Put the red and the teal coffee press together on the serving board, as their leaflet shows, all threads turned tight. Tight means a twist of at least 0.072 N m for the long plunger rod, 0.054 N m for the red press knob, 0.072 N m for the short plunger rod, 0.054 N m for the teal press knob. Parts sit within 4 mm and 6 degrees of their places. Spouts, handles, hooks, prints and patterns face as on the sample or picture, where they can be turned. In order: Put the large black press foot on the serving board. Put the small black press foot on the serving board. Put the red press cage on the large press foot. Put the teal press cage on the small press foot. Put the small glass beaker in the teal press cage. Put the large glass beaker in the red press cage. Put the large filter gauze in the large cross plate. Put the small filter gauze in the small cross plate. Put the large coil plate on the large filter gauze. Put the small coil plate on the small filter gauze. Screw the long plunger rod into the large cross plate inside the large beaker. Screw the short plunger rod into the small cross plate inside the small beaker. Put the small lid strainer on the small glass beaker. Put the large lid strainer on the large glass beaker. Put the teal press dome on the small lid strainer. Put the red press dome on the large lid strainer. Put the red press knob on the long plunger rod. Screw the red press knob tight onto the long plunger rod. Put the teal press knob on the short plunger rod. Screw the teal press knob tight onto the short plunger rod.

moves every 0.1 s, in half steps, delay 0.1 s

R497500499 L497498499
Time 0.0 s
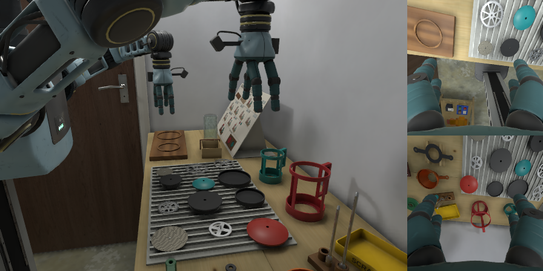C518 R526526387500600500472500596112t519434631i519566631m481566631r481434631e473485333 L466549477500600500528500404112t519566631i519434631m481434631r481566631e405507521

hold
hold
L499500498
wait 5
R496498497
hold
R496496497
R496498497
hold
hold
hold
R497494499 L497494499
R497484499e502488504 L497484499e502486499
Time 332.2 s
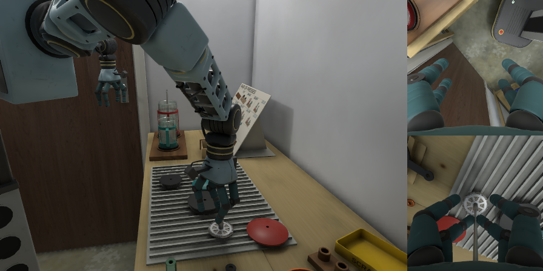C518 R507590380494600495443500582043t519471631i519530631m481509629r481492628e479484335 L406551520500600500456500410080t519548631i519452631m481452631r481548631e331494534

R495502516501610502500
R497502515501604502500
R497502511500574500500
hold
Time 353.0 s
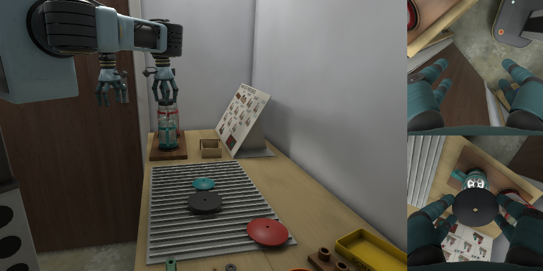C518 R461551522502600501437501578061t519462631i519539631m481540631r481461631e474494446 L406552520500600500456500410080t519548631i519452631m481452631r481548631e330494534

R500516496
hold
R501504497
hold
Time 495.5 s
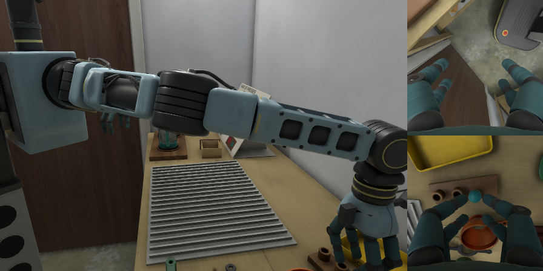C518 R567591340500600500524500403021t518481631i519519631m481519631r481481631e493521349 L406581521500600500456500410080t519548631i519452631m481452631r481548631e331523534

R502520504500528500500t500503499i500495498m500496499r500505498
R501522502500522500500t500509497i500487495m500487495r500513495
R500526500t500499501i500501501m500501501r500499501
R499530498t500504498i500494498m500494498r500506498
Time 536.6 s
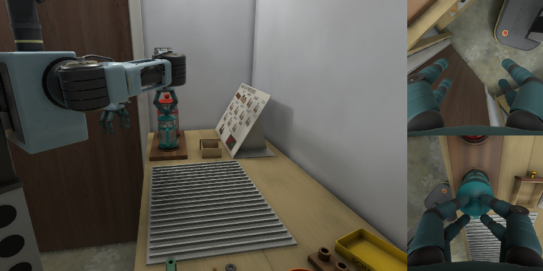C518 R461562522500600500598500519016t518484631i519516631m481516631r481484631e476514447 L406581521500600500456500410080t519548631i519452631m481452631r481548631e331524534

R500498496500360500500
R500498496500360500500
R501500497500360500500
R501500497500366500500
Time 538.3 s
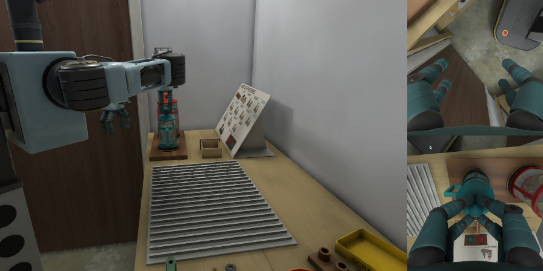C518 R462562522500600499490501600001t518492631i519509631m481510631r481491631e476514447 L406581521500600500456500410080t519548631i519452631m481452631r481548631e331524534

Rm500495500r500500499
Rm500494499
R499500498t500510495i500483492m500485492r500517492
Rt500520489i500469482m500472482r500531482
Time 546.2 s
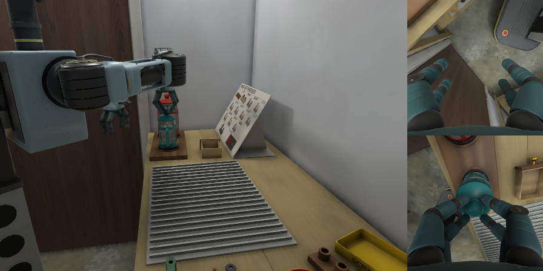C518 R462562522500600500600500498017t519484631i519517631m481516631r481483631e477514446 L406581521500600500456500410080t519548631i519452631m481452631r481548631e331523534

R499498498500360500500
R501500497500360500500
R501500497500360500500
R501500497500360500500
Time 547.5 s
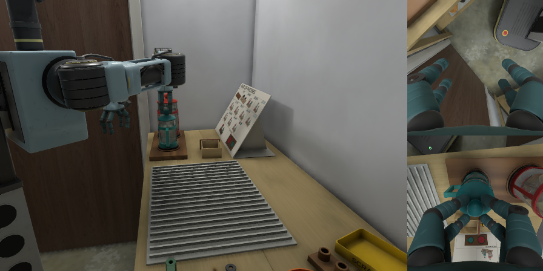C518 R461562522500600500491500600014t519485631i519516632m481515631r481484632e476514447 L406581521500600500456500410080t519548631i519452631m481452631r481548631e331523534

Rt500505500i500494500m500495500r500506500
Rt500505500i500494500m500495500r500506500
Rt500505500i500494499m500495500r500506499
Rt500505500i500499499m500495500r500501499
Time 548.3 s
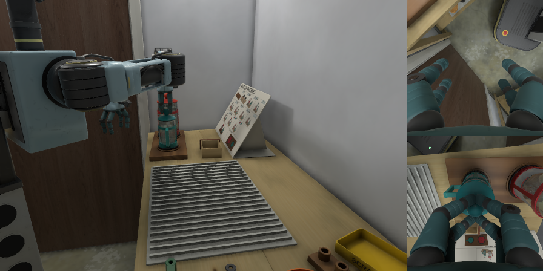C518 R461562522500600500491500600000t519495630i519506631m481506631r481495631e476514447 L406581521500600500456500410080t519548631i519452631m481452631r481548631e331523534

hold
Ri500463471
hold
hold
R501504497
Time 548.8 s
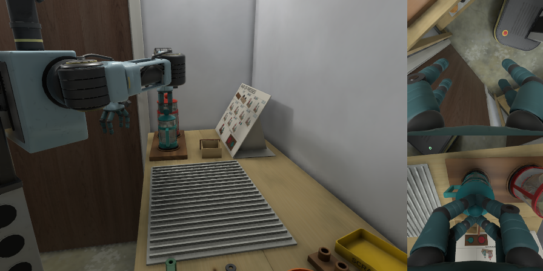C518 R461562522500600500491500600000t519496630i519506631m481506631r481496631e476514447 L406581521500600500456500410080t519548631i519452631m481452631r481548631e331523534

R501508497500508500500
R500508496500548500500
R500508496500594500500
R501508497500630500500
R501506497501644502500r500535472e502512499
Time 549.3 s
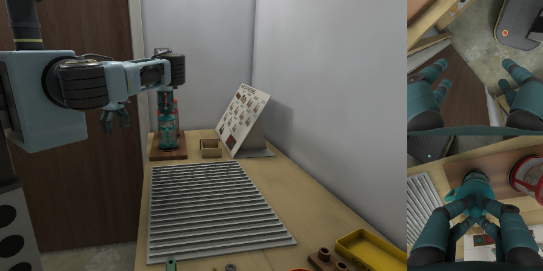C518 R461562522500600500515500599000t519496630i519505631m481506631r481496630e476514447 L406581521500600500456500410080t519548631i519452631m481452631r481548631e331523534

R501506497501648502500
R501506497500648500500
R501506497500648500500
R500506496500648500500
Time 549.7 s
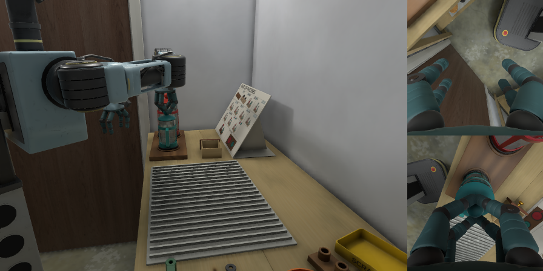C518 R461562522500600500585500553000t519496630i519505631m481506631r481496630e476515447 L406581521500600500456500410080t519548631i519452631m481452631r481548631e331524534

R500506496500650500500
R501506497500650500500
R501506497500650500500
R501506497500648500500
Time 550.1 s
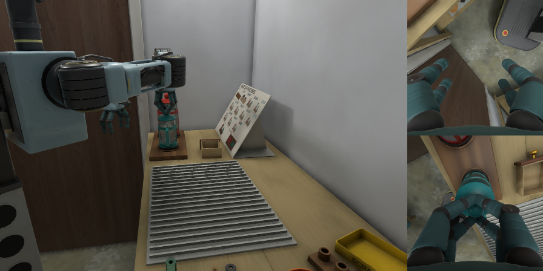C518 R461562522500600500595500468000t519496630i519505631m481506631r481496630e476515447 L406581521500600500456500410080t519548631i519452631m481452631r481548631e331524534

R500506496500648500500
R500506496500648500500
R501506497500648500500
R501506497500648500500
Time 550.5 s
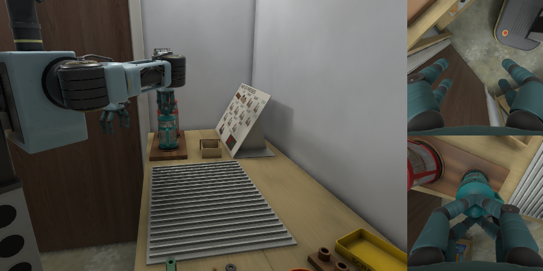C518 R461562522500600500535500406000t519496630i519505631m481506631r481496630e476515447 L406581521500600500456500410080t519548631i519452631m481452631r481548631e331524534

R500506496500650500500
R500506496500642500500
R500506496500600500500
R501506497500552500500
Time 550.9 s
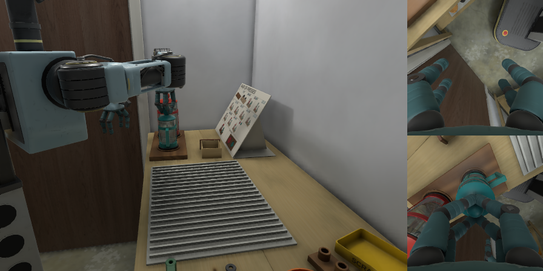C518 R461563522501600500450501413000t519496630i519505631m481506631r481496630e476515447 L406581521500600500456500410080t519548631i519452631m481452631r481548631e331524534

hold
hold
hold
Rt499523485m500465472
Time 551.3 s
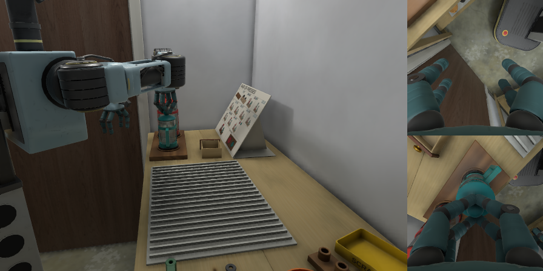C518 R462563522501600500432501427000t519496630i519505631m481506631r481496630e476515447 L406581521500600500456500410080t519548631i519452631m481452631r481548631e331524534

Rt499515490i500472481m500473482r500526482
Rt499500498i500493495m500493495r500506495
Rt499489501i500509500m500508500r500490500
Rt499489502i500511501m500510501r500489501
Ri500511501m500509501r500489501
Ri500508501r500491501
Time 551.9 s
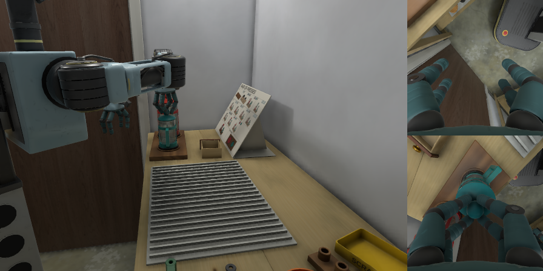C518 R462563522501600500432500427010t518486631i519512631m481513631r481488630e476516447 L406581521500600500456500410080t519548631i519452631m481452631r481548631e331524534

Ri500503500r500497500
hold
Ri500499500r500501500
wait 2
R500494496500452500500
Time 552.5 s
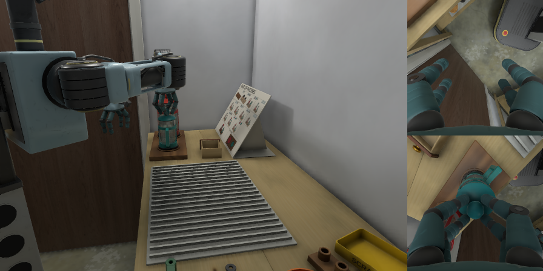C518 R462563522501600500432500427016t518484631i519516631m481516631r481484631e476516447 L406581521500600500456500410080t519548631i519452631m481452631r481548631e331524534

R500490496500402500500
R500490496500366500500
R498494496500356500500
R501496497500354500500
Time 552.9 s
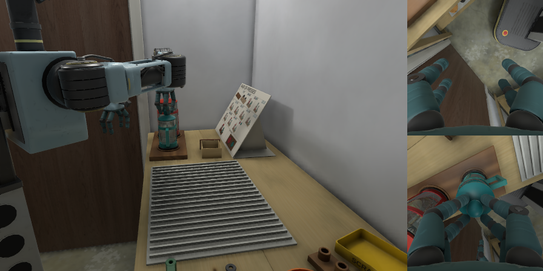C518 R462562522500600500481500402016t518484631i519516631m481516631r481484631e476515447 L406581521500600500456500410080t519548631i519452631m481452631r481548631e331524534

R501498497500352500500
R501498497500352500500
R500498496500352500500
R500498496500352500500
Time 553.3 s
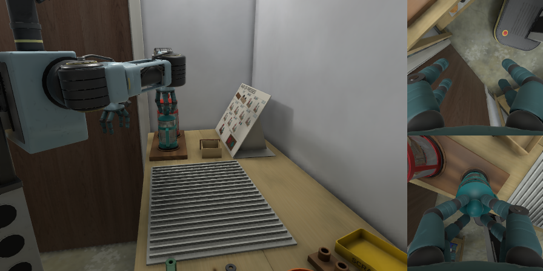C518 R462562522500600500564500424016t518484631i519516631m481516631r481484631e476515447 L406581521500600500456500410080t519548631i519452631m481452631r481548631e331524534

R500500496501352502500
R501500497501352502500
R501500497501354502500
R501498497500354500500
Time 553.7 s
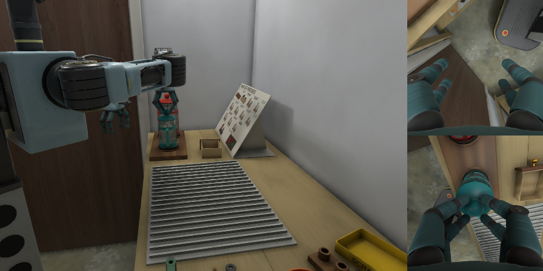C518 R462562522500600500600500502016t518484631i519516631m481516631r481484631e476515447 L406581521500600500456500410080t519548631i519452631m481452631r481548631e331524534

R498498496500352500500
R498498496500352500500
R501500497500352500500
R501500497500352500500
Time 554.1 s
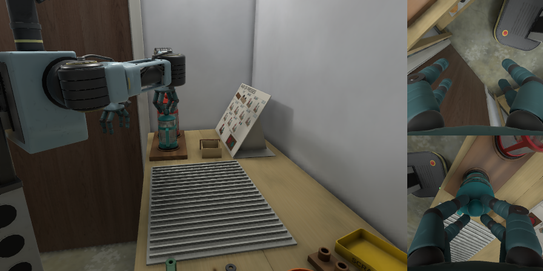C518 R461562522500600500562501578016t518484631i519516631m481516631r481484631e476515447 L406581521500600500456500410080t519548631i519452631m481452631r481548631e331524534

R501500497500360500500
R500498496500402500500
hold
R500498496500484500500
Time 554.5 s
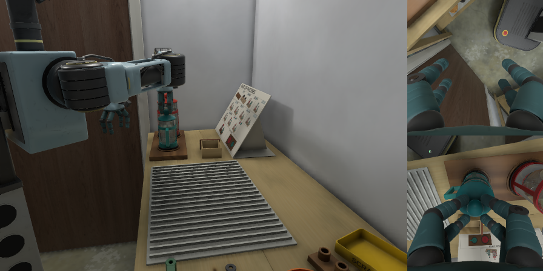C518 R461562522500600499494501600016t518484631i519516631m481516631r481484631e476514447 L406581521500600500456500410080t519548631i519452631m481452631r481548631e331524534

hold
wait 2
Rt500506499i500495500m500495500r500504500
hold
Rt500506500i500495500m500495500r500504500
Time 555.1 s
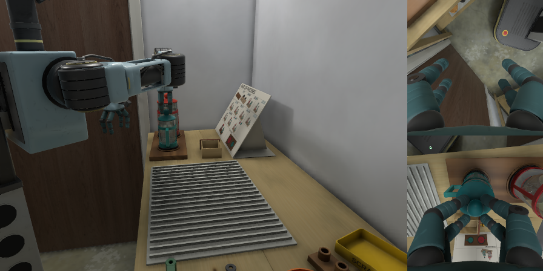C518 R461562522500600499490501600014t518485631i519515631m481515631r481485631e476514447 L406581521500600500456500410080t519548631i519452631m481452631r481548631e331524534

Rt500504500i500495500m500495500r500504500
Rt500504500i500495500m500495500r500504500
Rt500505500i500495500m500495500r500504500
Ri500495500m500494500r500504500
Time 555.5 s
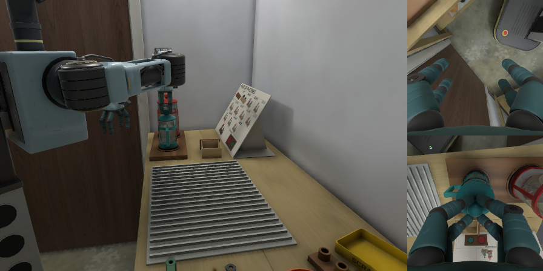C518 R461562522500600499490501600002t518491631i519509631m481510631r481490631e476514447 L406581521500600500456500410080t519548631i519452631m481452631r481548631e331524534

Rt500502500i500497499m500497499r500501500
R501500497t500510495i500484492m500484492r500514493
Rt500519488i500471481m500471480r500528482
Rt500526483i500462471m500462471r500536473
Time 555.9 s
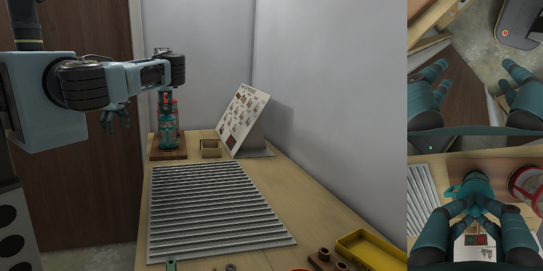C518 R461562522500600499490501600000t518494631i519507631m481507631r481492631e476514447 L406581521500600500456500410080t519548631i519452631m481452631r481548631e331524534

Rm500464472
Ri500464472r500533475
hold
Rm500465473
hold
R500500496
R500506496
R500508496501524502500
R500508496501566502500
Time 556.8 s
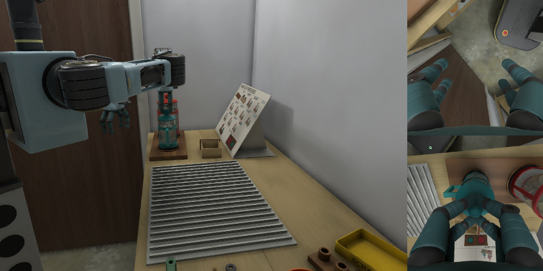C518 R461562522500600499491501600000t519496630i519505631m481505630r481495629e476515447 L406581521500600500456500410080t519548631i519452631m481452631r481548631e331524534

R501508497500606500500
R501506497500628500500
R501506497500634500500
R501506497500636500500
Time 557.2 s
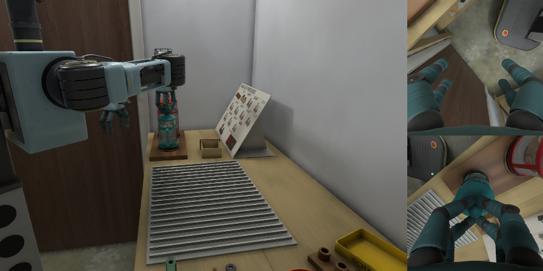C518 R461562522500600500549500587000t519496630i519505631m481505630r481495629e476515447 L406581521500600500456500410080t519548631i519452631m481452631r481548631e331524534

R501506497500612500500
R500506496500570500500
hold
hold
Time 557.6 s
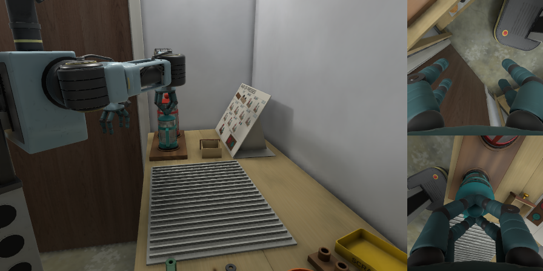C518 R461563522500600500589500545000t519496630i519505631m481505630r481495629e476515447 L406581521500600500456500410080t519548631i519452631m481452631r481548631e331524534

hold
hold
R501506497500534500500
R501506497500566500500e498512501
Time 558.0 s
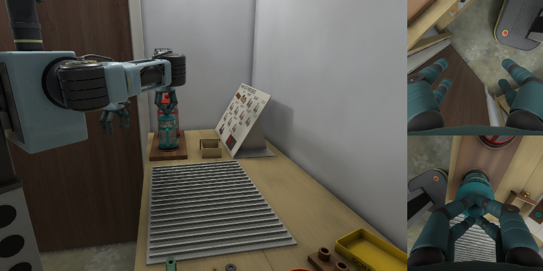C518 R461563522500600500590500543000t519496630i519505631m481505630r481495629e477515446 L406581521500600500456500410080t519548631i519452631m481452631r481548631e331524534

R501506497500590500500
R500506496500592500500
R501506497500568500500
hold
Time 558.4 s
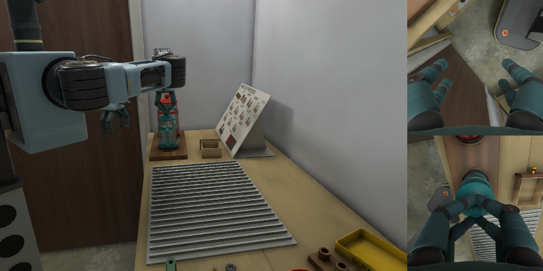C518 R461563522500600501600500495000t519496630i519505631m481505630r481495629e476516447 L406581521500600500456500410080t519548631i519452631m481452631r481548631e331524534

hold
hold
hold
R500506496500534500500
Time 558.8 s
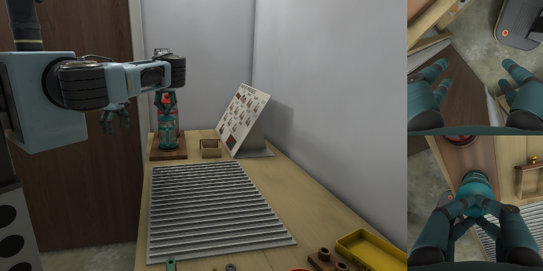C518 R462563522500600501599500486000t519495630i519505631m481505630r481495629e476516447 L406581521500600500456500410080t519548631i519452631m481452631r481548631e331524534

R500506496500568500500
R500506496500590500500
R501506497500592500500
R501506497500566500500
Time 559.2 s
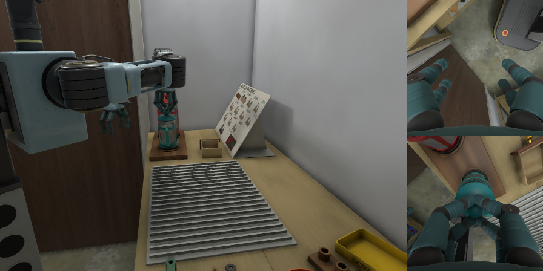C518 R461563522500600501587500451000t519495630i519505630m481505630r481496629e477516447 L406581521500600500456500410080t519548631i519452631m481452631r481548631e331524534

R500506496500536500500
hold
Rm500464472
hold
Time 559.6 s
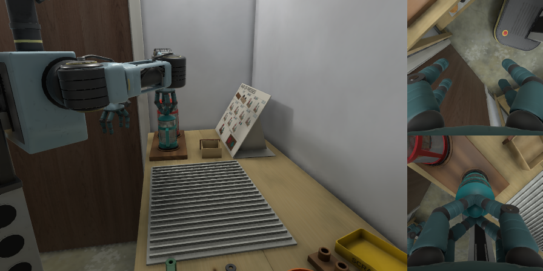C518 R461563522501600501575500433000t519495630i519504630m481506631r481496629e477516447 L406581521500600500456500410080t519548631i519452631m481452631r481548631e331524534

hold
R501506497500534500500
R501506497501568502500
R501506497501592502500
R500506496500594500500
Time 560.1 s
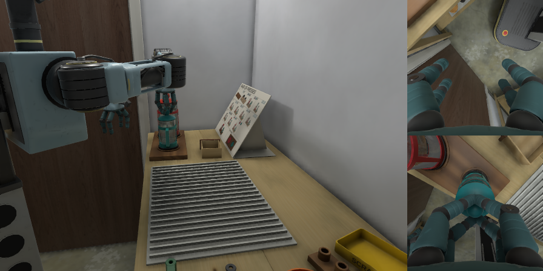C518 R461563522501600501563500422000t519495630i519504630m481506631r481496629e477516447 L406581521500600500456500410080t519548631i519452631m481452631r481548631e331524534

R501506497498568501500
hold
hold
R500506496
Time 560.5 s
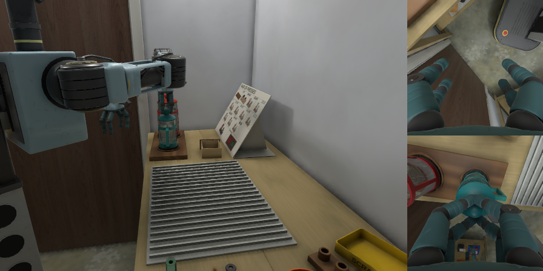C518 R461563522500600500526500403000t519495630i519504630m481506631r481496629e476516447 L406581521500600500456500410080t519548631i519452631m481452631r481548631e331524534

hold
R500506496500502500500
hold
hold
R501506497500534500500
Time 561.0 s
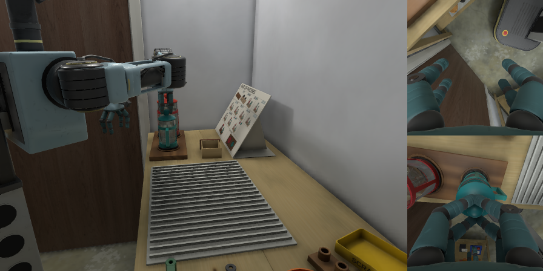C518 R461563522500600500524500403000t519495630i519504630m481506631r481496629e476516447 L406581521500600500456500410080t519548631i519452631m481452631r481548631e331524534

R501506497500568500500
R501506497500592500500
R501506497500594500500
R500506496500568500500
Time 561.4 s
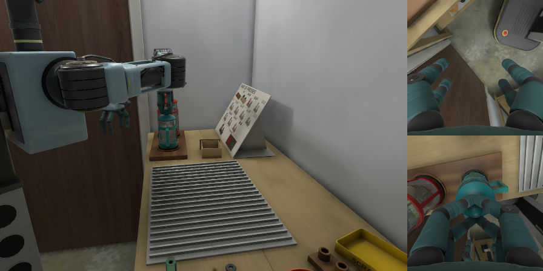C518 R461563522501600500487501401000t519495630i519504630m481506631r481496629e476516447 L406581521500600500456500410080t519548631i519452631m481452631r481548631e331524534

hold
hold
hold
hold
